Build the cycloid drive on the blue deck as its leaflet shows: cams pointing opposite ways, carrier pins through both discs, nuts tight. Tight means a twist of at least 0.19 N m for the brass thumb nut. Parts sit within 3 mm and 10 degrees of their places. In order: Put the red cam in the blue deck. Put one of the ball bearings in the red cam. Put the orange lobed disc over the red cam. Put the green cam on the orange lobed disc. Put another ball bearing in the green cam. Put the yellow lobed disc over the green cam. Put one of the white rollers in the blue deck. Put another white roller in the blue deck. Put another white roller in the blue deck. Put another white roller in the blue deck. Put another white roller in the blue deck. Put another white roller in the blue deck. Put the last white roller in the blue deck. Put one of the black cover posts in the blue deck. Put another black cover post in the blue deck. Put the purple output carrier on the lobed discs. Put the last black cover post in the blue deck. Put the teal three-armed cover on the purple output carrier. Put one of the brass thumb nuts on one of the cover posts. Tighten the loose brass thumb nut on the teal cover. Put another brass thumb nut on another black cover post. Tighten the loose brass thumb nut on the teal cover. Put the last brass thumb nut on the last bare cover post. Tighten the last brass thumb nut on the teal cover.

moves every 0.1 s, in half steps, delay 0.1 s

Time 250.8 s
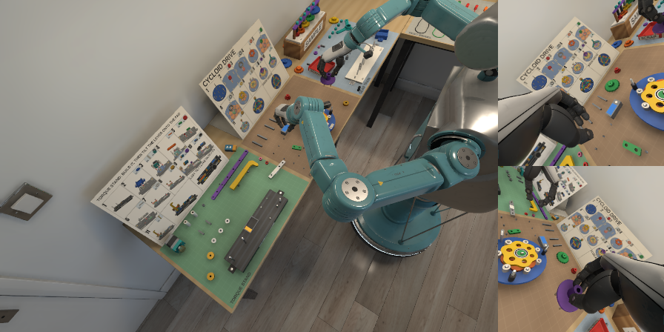C561 R554691452500600500401500512013t516533624i524562625m507561625e632651495 L509693398500600500564500423016t515469625i524437626m507437626e537643307

R461500398498496500500e427494442
R463502400500496502500e433496439
R467508408500496502500e438500436
R473524425500496500500e454508448
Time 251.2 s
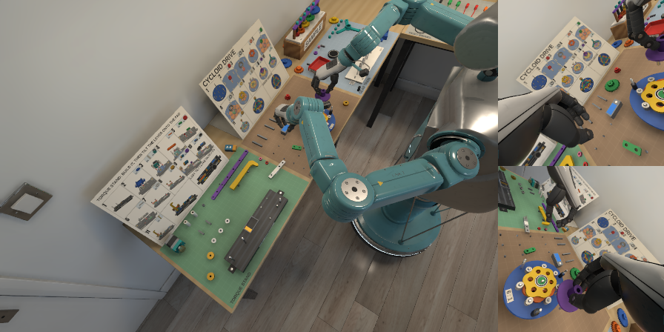C561 R546691431500600500400500509013t516533624i524562625m507561625e617650482 L509693398500600500564500423016t515469625i524437626m507437626e537643307

R480540446
R490542471498498502500
R497532490
R500518500 L500500500
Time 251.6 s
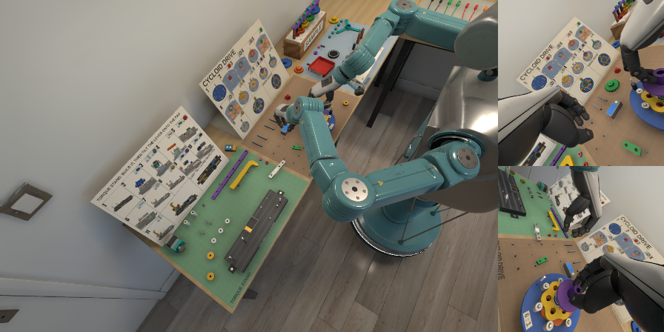C561 R542699421500600500400500507013t516533624i524562625m507561625e613654477 L509693398500600500564500423016t515469625i524437626m507437626e537643307

R500506502500500500500
hold
hold
hold
hold
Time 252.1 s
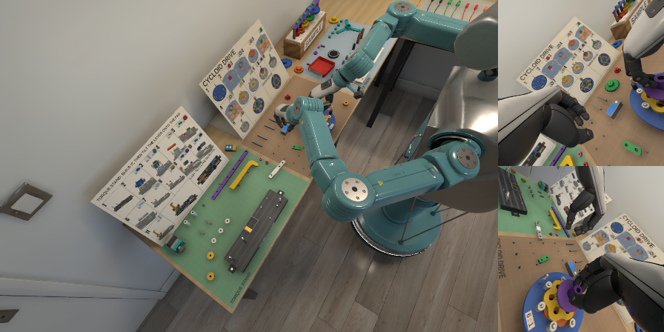C561 R542700421500600500400500507013t516533624i524562625m507561625e613654477 L509693398500600500564500423016t515469625i524437626m507437626e537643307

hold
R502498500500498500500
R502498500500494500500
R502502502500494500500
R502506500
R502510500
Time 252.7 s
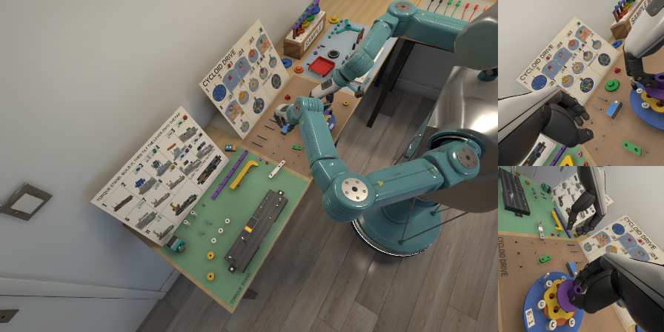C561 R543700421500600500400500504013t516533624i524562625m507561625e614655478 L509693398500600500564500423016t515469625i524437626m507437626e537643307

R500512500
R500510500
R500506500
hold
